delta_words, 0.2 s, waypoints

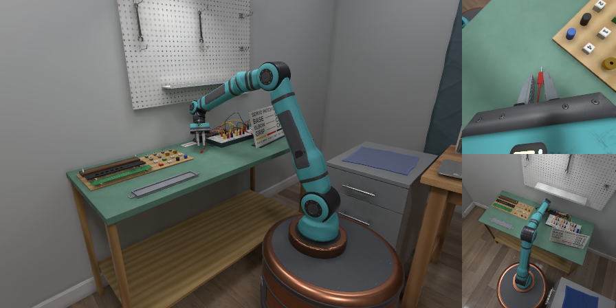R -175 455 1423, 10 79 -60, -99 0 -16, 19. Base. Camera 1252, -1 34 94, 100 2 0

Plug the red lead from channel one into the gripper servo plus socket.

R right 1 down 17 near 1 tipaway 0 open 8 B501500500
